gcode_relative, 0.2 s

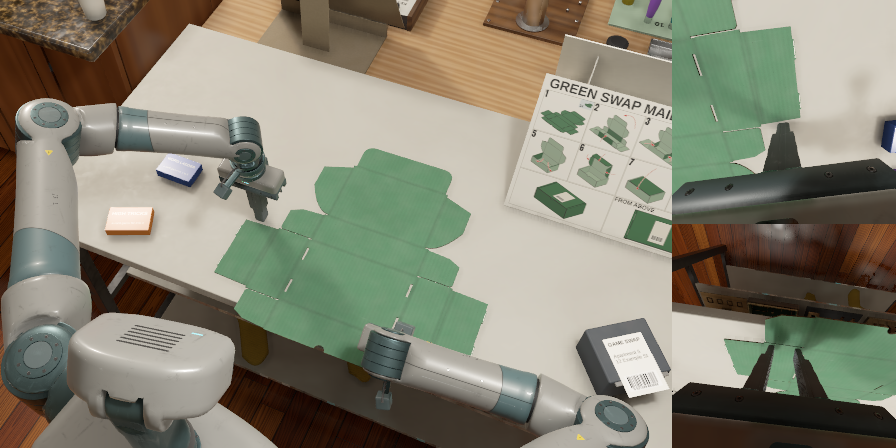R 524 -86 26, 53 7 -85, -14 99 0, 36. L 633 332 24, 7 0 -100, -14 99 -1, 0. Base. Camera -70 -306 1299, 49 31 -82, 52 -85 -1

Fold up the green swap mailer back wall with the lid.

T1 G91 G1 X-21.6 Y35.1 Z8.2 A0.7 B-3.1 C0.0 S36.0
T2 G91 G1 X12.4 Y5.2 Z19.3 A-5.4 B3.4 C8.0 S0.0
